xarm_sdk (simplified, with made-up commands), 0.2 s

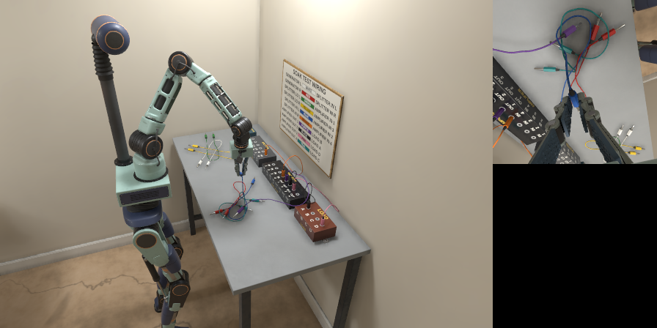R 433 -37 180, 6 27 -96, -99 13 -3, 14. Base. Camera 41 -1360 1098, 25 80 -54, 95 -30 0
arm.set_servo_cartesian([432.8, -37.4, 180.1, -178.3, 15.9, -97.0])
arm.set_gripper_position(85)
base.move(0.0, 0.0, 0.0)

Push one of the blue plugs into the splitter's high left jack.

arm.set_servo_cartesian([435.1, -43.3, 235.1, -177.5, 5.0, -94.9])
arm.set_gripper_position(1)
base.move(0.0, -0.1, 0.0)
